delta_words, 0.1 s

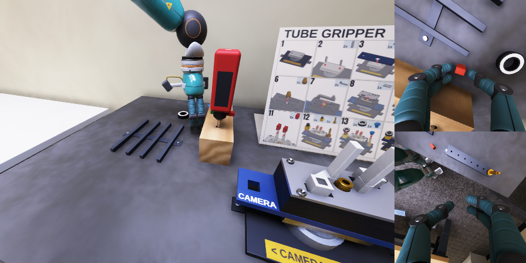R 388 -35 -170, 0 100 -1, 98 0 21, 22, tips 0 -20 145, 12 19 146, -12 20 147. L -10 216 369, 1 100 -8, -21 8 97, 28, tips 0 23 145, 12 -23 147, -12 -22 147. Base. Head 46 34. Camera 239, 0 57 82, 100 0 0

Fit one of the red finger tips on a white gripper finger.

R right 0t500501500i500500500m500500500 L down 2 tipaway 0 open 1t500500500i500500500m500500500 B500500500
